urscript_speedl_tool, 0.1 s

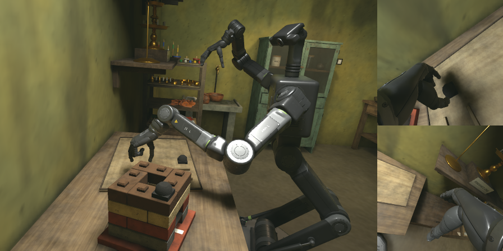R 139 84 1378, 0 100 0, -97 0 23, 96, tips 15 -12 123, 21 106 124, 4 106 125, -13 107 122, -28 104 102. L -159 448 892, 1 100 0, 99 -1 12, 38, tips 15 -10 124, 15 -83 125, 6 -43 74, -10 -40 66, -21 -39 60. Base. Camera 1324, 2 31 95, 100 -8 0

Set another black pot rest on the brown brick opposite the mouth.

speedl(in_tool([0.000, 0.000, 0.000, 0.00, 0.00, 0.00]), a=5) # right
rq_move(0) # right
set_thumb([0.000, 0.000, 0.000]) # right
set_index([0.000, 0.000, 0.000]) # right
set_middle([0.000, 0.000, 0.000]) # right
set_ring([0.000, 0.000, 0.000]) # right
set_little([0.000, 0.000, 0.000]) # right
speedl(in_tool([0.000, 0.000, 0.000, 0.00, 0.00, 0.00]), a=5) # left
rq_move(153) # left
set_thumb([0.000, 0.000, 0.000]) # left
set_index([0.000, 0.000, 0.000]) # left
set_middle([0.000, 0.000, 0.000]) # left
set_ring([0.000, 0.000, 0.000]) # left
set_little([0.000, 0.000, 0.000]) # left
set_base([0.000, 0.000, 0.00])
